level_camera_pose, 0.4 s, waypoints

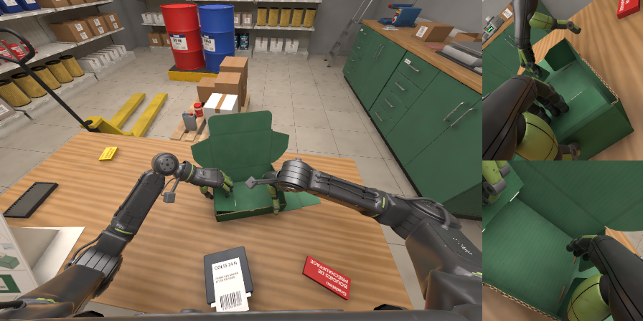R 104 535 309, 3 98 -17, -14 17 98, 96, tips 15 -22 118, 21 115 119, 4 116 120, -13 117 116, -27 110 98. L -79 540 317, 20 98 1, -98 20 -10, 44, tips 15 -17 125, 21 -74 126, 4 -77 125, -13 -71 121, -27 -73 110. Base. Head -1 48. Camera 1414, 0 74 67, 100 0 0
R526634327503598483486517598096t500500500i500500500m500500500r500500500l500500500 L480635329520598501402520490044t500500500i500500500m500500500r500500500l500500500 B500500500 E500500

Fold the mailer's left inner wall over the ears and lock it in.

R527631328502599486491514599096t500489493i500513489m500513489r501510492l497515485 L480635329522598501403522491042t500498500i500501500r500501500l500499500
